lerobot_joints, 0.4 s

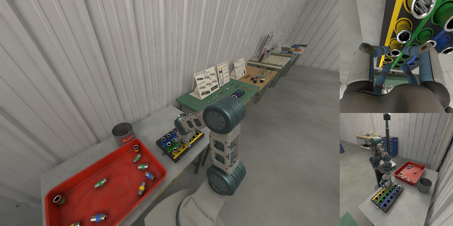R joints 70 -87 12 134 24 22 11, 461 -186 890, 27 -32 -91, 95 -4 30, 53, tips 0 -37 158, 37 0 157, 0 35 157, -35 0 157. Torso joints 577. Base. Camera 19 129 1561, 72 -31 -63, -39 -92 0
{"j1.pos": 69.6, "j2.pos": -86.8, "j3.pos": 11.7, "j4.pos": 133.8, "j5.pos": 24.4, "j6.pos": 22.4, "j7.pos": 10.7, "grip.pos": 33, "thumb_x.pos": 0.0, "thumb_y.pos": -36.9, "thumb_z.pos": 157.7, "index_x.pos": 36.6, "index_y.pos": 0.0, "index_z.pos": 157.3, "middle_x.pos": 0.0, "middle_y.pos": 35.4, "middle_z.pos": 157.3, "ring_x.pos": -35.1, "ring_y.pos": 0.0, "ring_z.pos": 156.9, "t1.pos": 577.3, "forward.pos": 0.0, "left.pos": 0.0, "turn_left.pos": 0.0}

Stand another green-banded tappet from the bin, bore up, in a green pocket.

{"j1.pos": 60.5, "j2.pos": -93.4, "j3.pos": 6.1, "j4.pos": 132.3, "j5.pos": 29.9, "j6.pos": 35.6, "j7.pos": 22.4, "grip.pos": 39, "thumb_x.pos": 0.0, "thumb_y.pos": -40.9, "thumb_z.pos": 157.7, "index_x.pos": 40.6, "index_y.pos": 0.0, "index_z.pos": 157.3, "middle_x.pos": 0.0, "middle_y.pos": 41.4, "middle_z.pos": 157.3, "ring_x.pos": -41.1, "ring_y.pos": 0.0, "ring_z.pos": 157.9, "t1.pos": 577.2, "forward.pos": 0.2, "left.pos": 0.0, "turn_left.pos": 0.0}
